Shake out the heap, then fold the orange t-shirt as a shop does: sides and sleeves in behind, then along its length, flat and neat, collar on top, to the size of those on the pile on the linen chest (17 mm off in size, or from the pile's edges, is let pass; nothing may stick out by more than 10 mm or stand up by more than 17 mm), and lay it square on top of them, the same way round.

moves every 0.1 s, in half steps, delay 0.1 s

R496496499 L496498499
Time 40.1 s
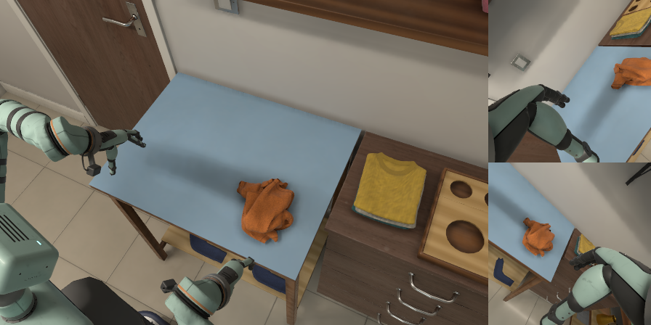C556 R473716313500600500560501580080t513490603i518589604m503590605e478700228 L409695386500600500440500420081t513510603i518411604m503410605e330668401

B504498502
B514493508
R502500500 L502498502 B526487515
B538482521
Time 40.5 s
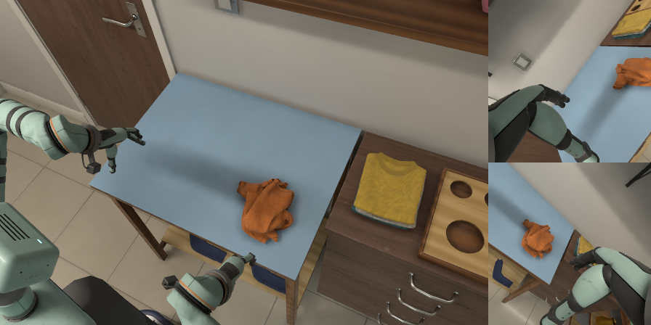C556 R477715318500600500558500581080t513490603i518589604m503590605e485700234 L411694389500600500442500419081t513510603i518411604m503410605e333668403

B547479525
B552476528
B553475529
B550477528
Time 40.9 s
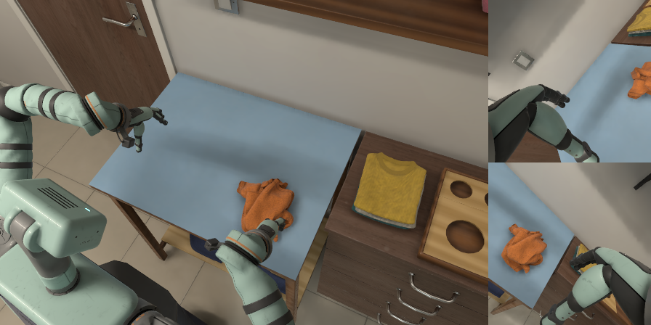C556 R497716341499600499552501586080t513490603i518589604m503590605e510700257 L425695407499600500449499414081t513510603i518411604m503410605e345668413

B544480525
B535484520
B523489513
hold
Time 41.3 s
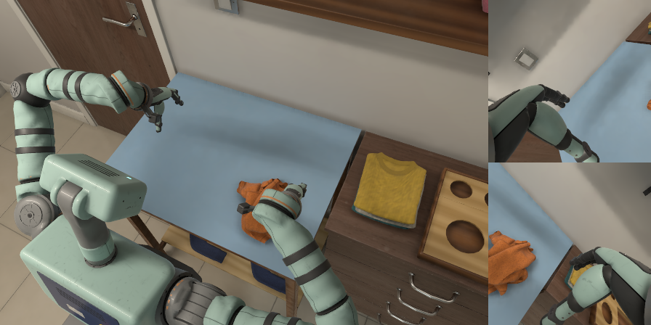C556 R508716358499600499546501589080t513490603i518589604m503590605e525700272 L433695419499600500454499411081t513510603i518411604m503410605e350668419

hold
hold
hold
hold
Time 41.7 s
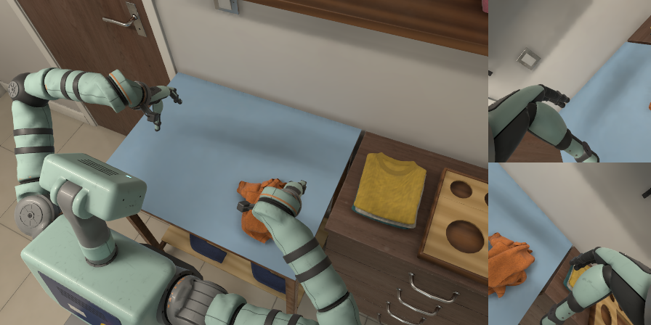C556 R507715357500600500546500589080t513490603i518589604m503590605e527700275 L431694418500600500454500411081t513510603i518411604m503410605e351668420

hold
hold
hold
hold
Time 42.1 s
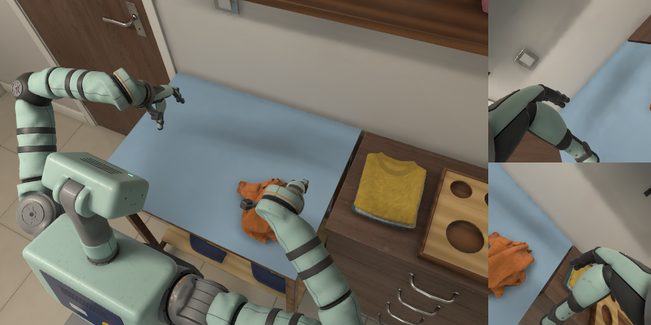C556 R508716358499600499546501589080t513490603i518589604m503590605e527700275 L433695419500600500454500411081t513510603i518411604m503410605e352668420

hold
L504502499500504500500t500498501i500502501m500502500
L514504498500510500500t500493501i500507501m500508500
L521506497500514500500t500489501i500511501m500512500
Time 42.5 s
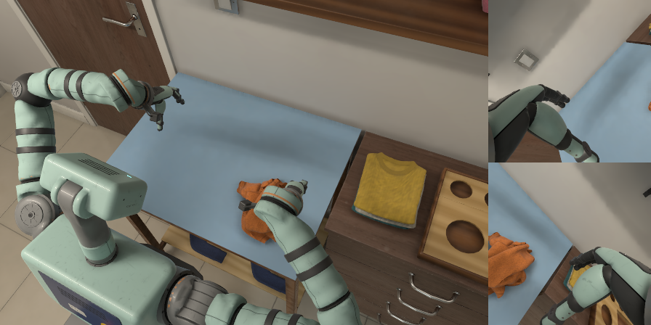C556 R508716358499600500546501589080t513490603i518589604m503590605e527700275 L434696419499600500451500413081t513508604i518414605m503413605e353669421

L523510495500518500500t500488500i500512500m500512500
L527514492500522498500t500488500i500511500m500512500
L533516492500524498500t500496500i500502500m500502500
L537520493500526500500t500483499i500511499m500507499
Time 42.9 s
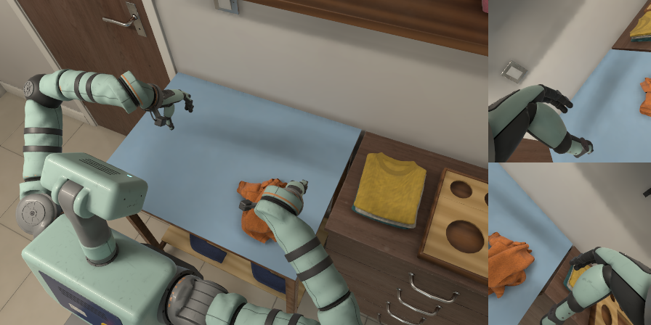C556 R508716358500600500546501589080t513490603i518589604m503590605e527700275 L440699418500600500439500420056t513495604i518427605m504427605e356673423

L540522491500528500500t500497500i500503500m500503500
L542526491500530498500t500487499i500507500m500505500
L540526491500530498500t500504500i500498500m500501500
L540528491500530498500
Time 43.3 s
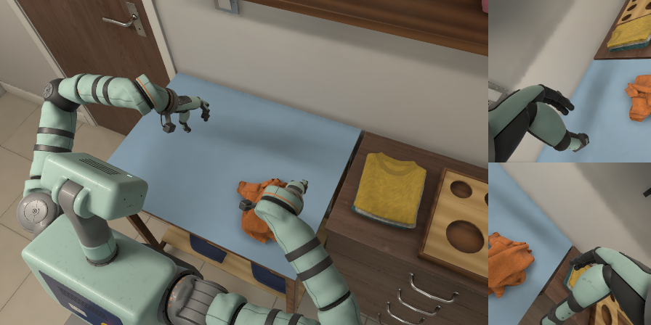C556 R508716358500600500546501589080t513490603i518589604m503590605e527700275 L451705416499600500422500438040t513485604i518433605m504431605e365683427

L540530491500530498500
L540530491500530500500e535556511
L540532491500530500500e539558507
L540534491500530498500
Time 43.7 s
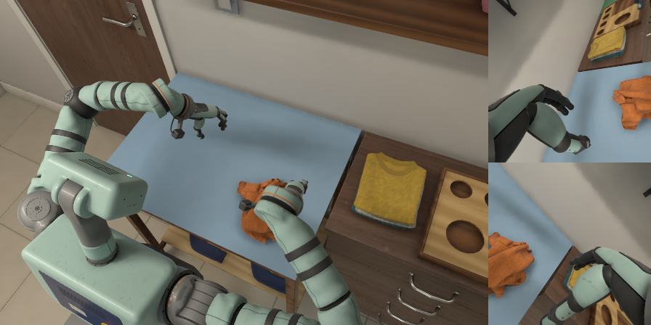C556 R508716358500600500546501589080t513490603i518589604m503590605e527700275 L459712414499600500411499455047t513490604i518430605m504431605e371691429

L540534489500530498500
L538534489500530498500
L538536489498530500500
L540536491500528500500
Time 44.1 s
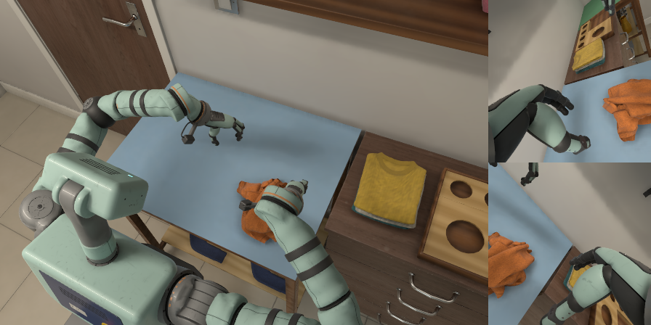C556 R508716358500600500546501589080t513490603i518589604m503590605e527700275 L470721412499600500402499480048t513491604i518430605m504431605e381704429

L540536489500528498500
L538538489500530498500
L536540491500530498500
L538542491500530498500
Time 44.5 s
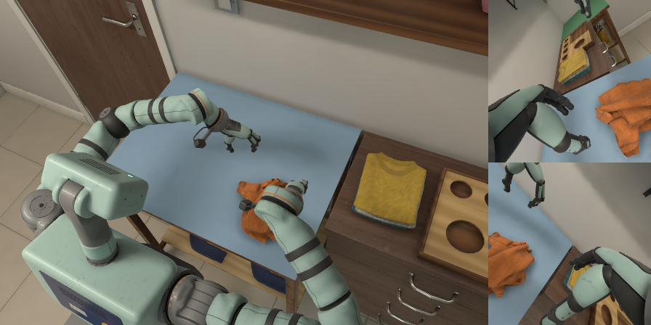C556 R508716358500600500546501589080t513490603i518589604m503590605e527700275 L479730410500600500400500502048t513491604i518430605m504430605e389713426

L538544489500530500500
L538546489500530500500
L536548489500528498500
L534546488500526498500
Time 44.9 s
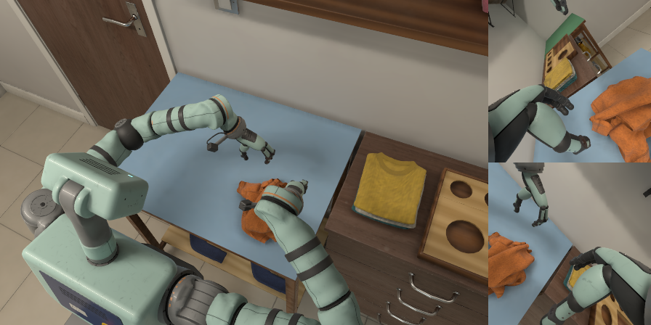C556 R508716358500600500546501589080t513490603i518589604m503590605e527700275 L488741408499600499403500525048t513491604i518430605m504430605e397721420

L529544492500526498500
L525538491500522498500
L521532493502518498500
L515524494502514500500
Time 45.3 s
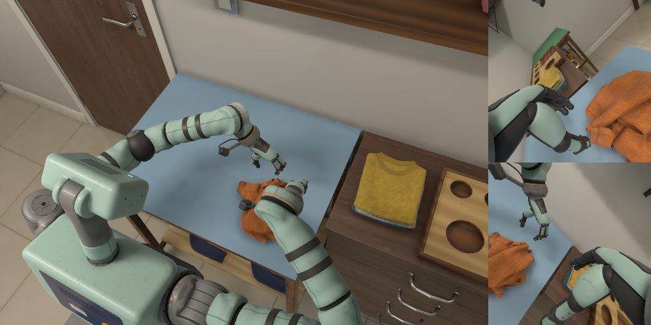C556 R508716358500600500546501589080t513490603i518589604m503590605e527700275 L495751406500600500409500542048t513491604i518430605m504430605e404725414

L511518495500510500500
L504508497500506498500
hold
hold
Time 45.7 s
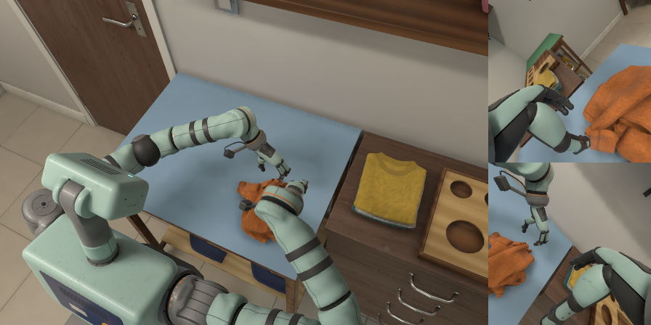C556 R508716358500600500546501589080t513490603i518589604m503590605e527700275 L497754406500600499411500546048t513491604i518430605m504431605e406726412

hold
hold
hold
L494494499
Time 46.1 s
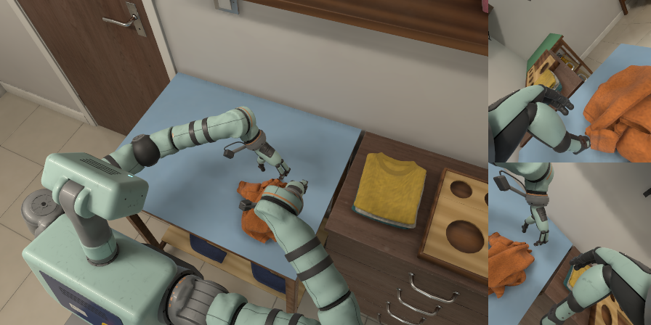C556 R508716358500600500546501589080t513490603i518589604m503590605e527700275 L497754406500600500411500546048t513491604i518430605m504431605e406726412

hold
hold
L501500496500502500500t500498500i500501500m500501500
L505506493t500495500i500507500m500506500
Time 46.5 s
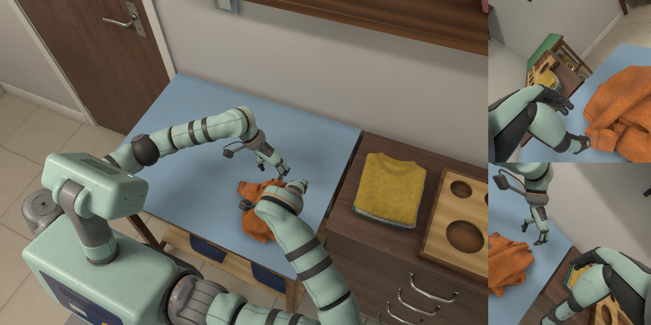C556 R508716358500600500546501589080t513490603i518589604m503590605e527700275 L496754406500600500412500547047t513490604i518430605m504431605e406726412

L509514491500502500500t500495500i500511500m500511500
L511518491502502500500t500495500i500505500m500505500
L509520491502504500500t500496500i500505500m500504500
L507520493t500496500m500502500
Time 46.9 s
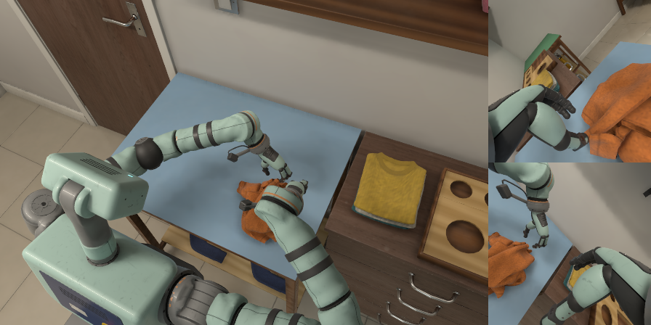C556 R508716358499600500546501589080t513490603i518589604m503590605e527700275 L499757404500600500412500548034t513485604i518438605m504438605e408727410

L503522494500502500500t500496500m500503500
L499522496t500498500m500501500
L496522497t501490498i500507498m500503499
L496522499t500498500i500501500m500501500
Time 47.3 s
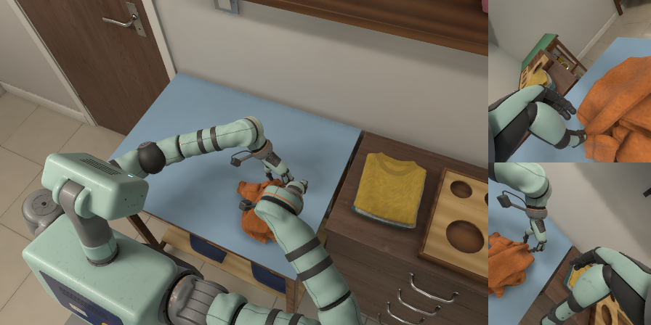C556 R508716358500600500546501589080t513490603i518589604m503590605e527700275 L500764403499600500413499549026t513480604i518443605m504441605e410730407

L496524499t500492498i500505499m500503499
L496524497t499503501i500497501m500499501
L498518498i500497501
L498512500
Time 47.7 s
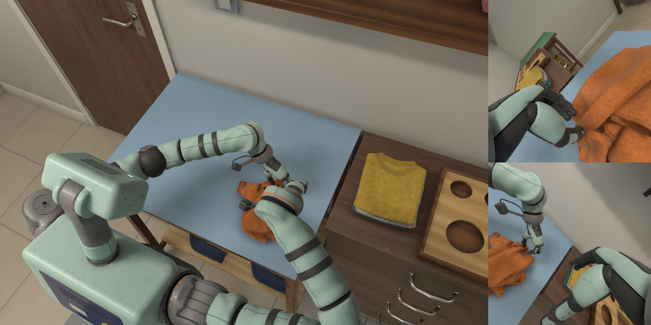C556 R508716358500600500546501589080t513490603i518589604m503590605e527700275 L500769403499600500413499549021t513477604i518444605m504442605e409732407

L496506499
hold
hold
hold
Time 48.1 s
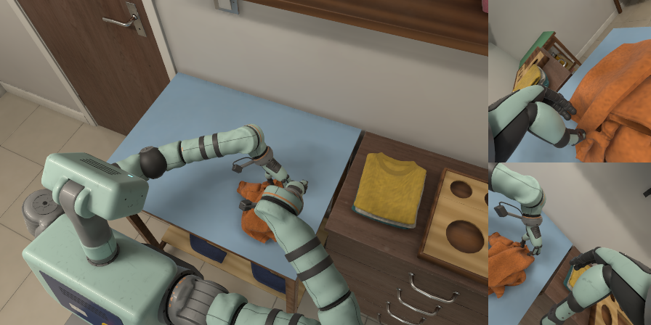C556 R508716358499600500546501589080t513490603i518589604m503590605e527700275 L500771403499600500413499549026t512480605i518441606m504441605e409733406

L496500499t500494500i500506500m500505500
L496506499
L496506497t500494500i500506500m500505500
L496504497t500495500i500507500m500505500
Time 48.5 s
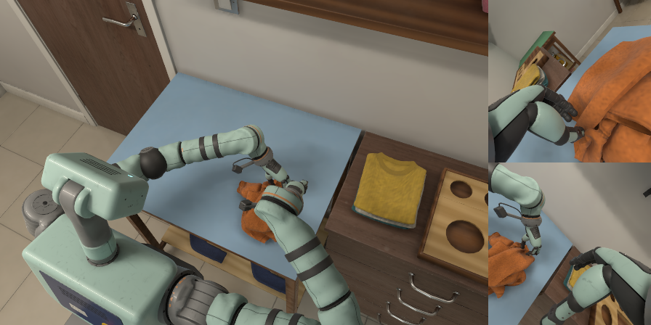C556 R508716358499600500546501589080t513490603i518589604m503590605e527700275 L500772403499600500413499549015t513475605i518447606m504446605e409734406

Lt500495500i500506500m500505500
Lt500495500i500507500m500506500
L498498500t500495500i500507500m500506500
Lt500495500i500507499m500506500
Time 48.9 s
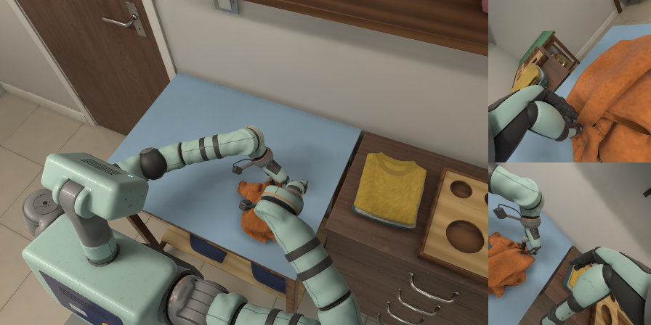C556 R508716358500600500546501589080t513490603i518589604m503590605e527700275 L500773403499600500413499549005t513470605i518453606m504452606e409734406

L496496497t500495500i500507498m500506500
Lt500494500i500506498m500506500
Lt500493499m500506499
Li499502499m500501499
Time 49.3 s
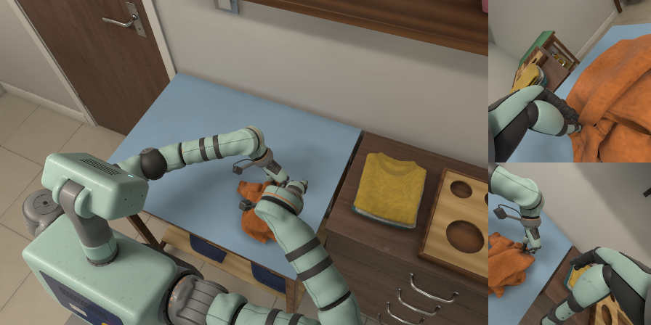C556 R508716358499600500546501589080t513490603i518589604m503590605e527700275 L500773403499600500413499549000t512467606i519457606m504459606e409734406

Lt502481493i498512495m500505497
Lt504469484i497520490m501509494
Lt506462476i495526485m501512492
Lt507463478m502512493
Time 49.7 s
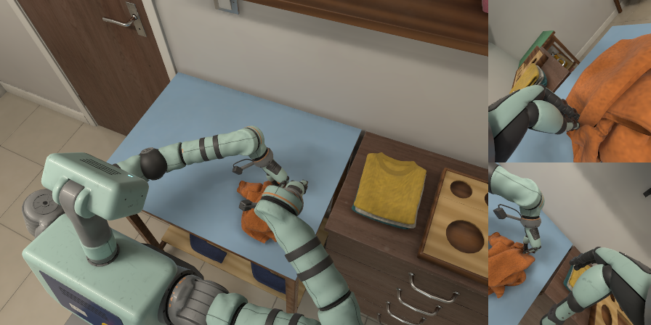C556 R508716358500600500546501589080t513490603i518589604m503590605e527700275 L500773403499600500413499549000t511457602i518462604m502460605e409734406

Lt506471482
Lt506476484i497517489
hold
hold
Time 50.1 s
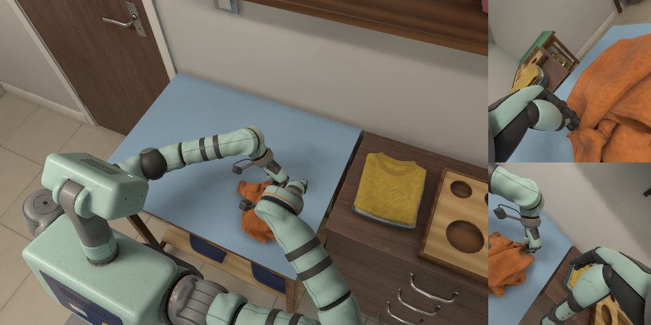C556 R508716358500600500546501589080t513490603i518589604m503590605e527700275 L500773403499600500413499549000t511451600i517465603m503461605e409734406

hold
Lt506478485i497517489m502511493
Lt504490494i499507496m501503497
Lt502516503i501487502m499486500
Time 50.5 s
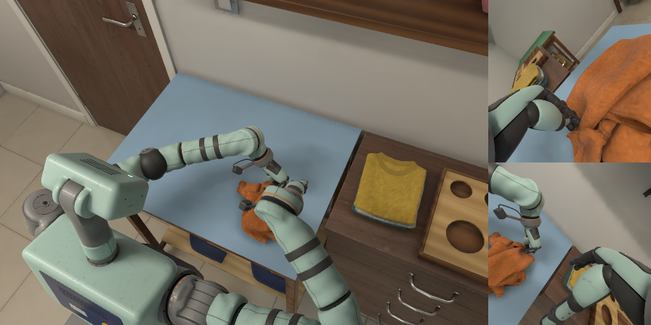C556 R508716358500600500546501589080t513490603i518589604m503590605e527700275 L500773403499600500413499549000t511451600i517465603m503461605e409734406

Lt502535504i502471503m500475501
Lt502534505i502469503
Li502472504m501482501
Lt501517501i499488500m501491500
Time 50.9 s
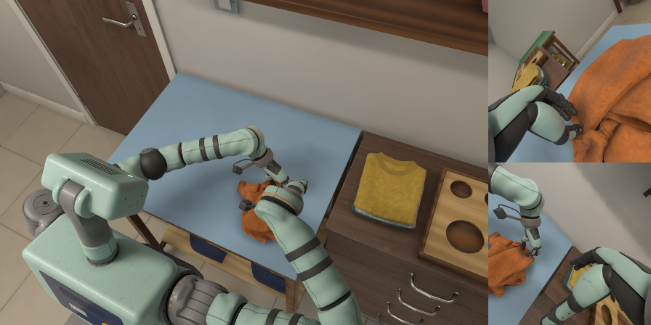C556 R508716358500600500546501589080t513490603i518589604m503590605e527700275 L500773403499600500413499549026t512477604i519439606m503439606e409734406

Lt500508500
Li499498500
hold
hold
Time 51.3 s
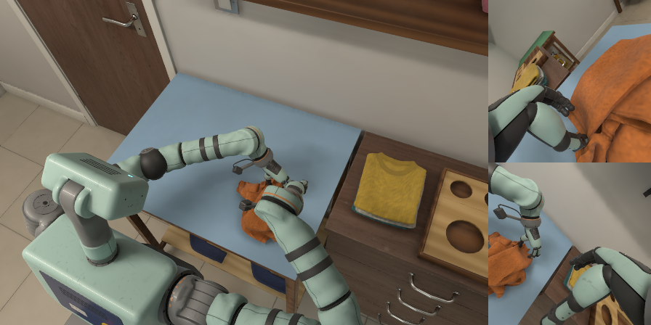C556 R508716358499600500546501589080t513490603i518589604m503590605e527700275 L500773403499600500413499549043t513488605i518433605m503432606e409734406

Lt500501500
hold
hold
hold
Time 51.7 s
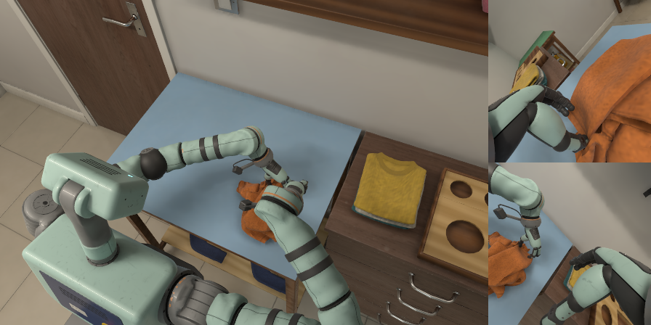C556 R508716358500600500546501589080t513490603i518589604m503590605e527700275 L500773403499600500413499549043t512489605i518433605m503432606e409734406

hold
L496498499
L496504499
L496508499
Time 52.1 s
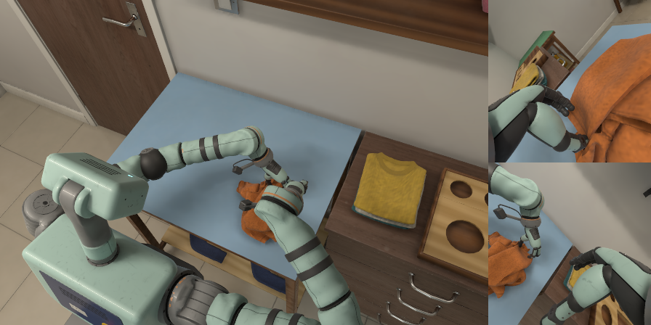C556 R508716358500600500546501589080t513490603i518589604m503590605e527700275 L500773403499600500413499549043t512489605i518433605m503432606e409734406

L496508497
L496508497
L496508499
L498508500
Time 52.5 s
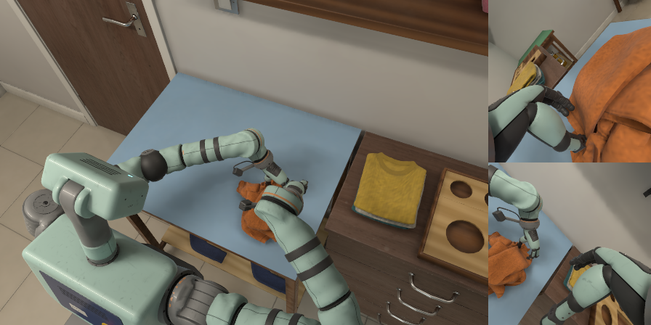C556 R508716358500600500546501589080t513490603i518589604m503590605e527700275 L500776403499600500413499549043t512489605i518433605m503432606e409736405

L498508498
L496508497
L496508499
L496508499i500499500
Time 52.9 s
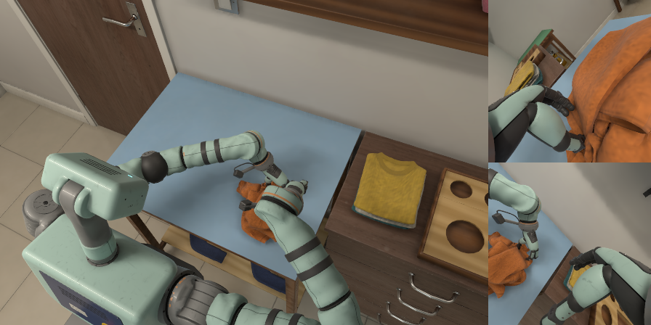C556 R508716358500600500546501589080t513490603i518589604m503590605e527700275 L500778403499600500413499549043t512489604i518433605m503432606e410737405

L496510499
L496496499
Lt501501500i500499500
hold
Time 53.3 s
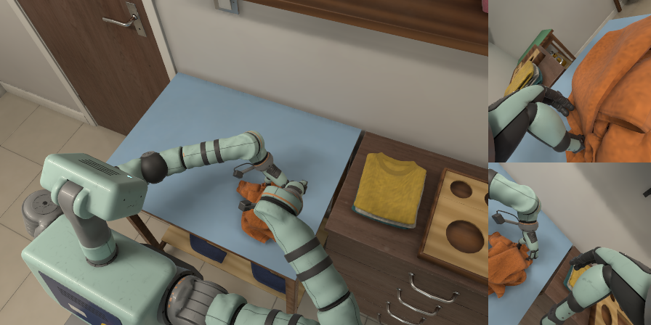C556 R508716358500600500546501589080t513490603i518589604m503590605e527700275 L500778403499600500413499549044t512489604i518433605m503432606e410737404

hold
hold
L496498499i500499500
hold
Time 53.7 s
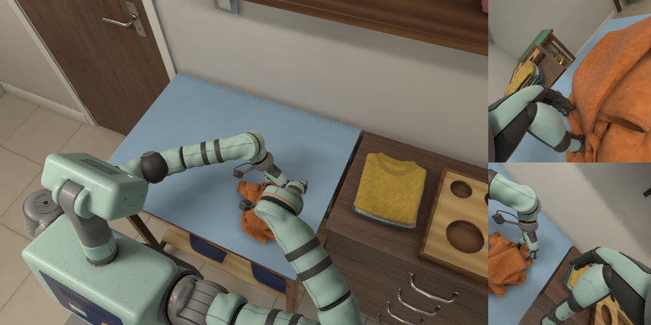C556 R508716358500600500546501589080t513490603i518589604m503590605e527700275 L500778403499600500413499549044t513489604i518433605m503432606e410737405

hold
hold
Lt500496500i500504500m500505499
Lt500495500i500505500
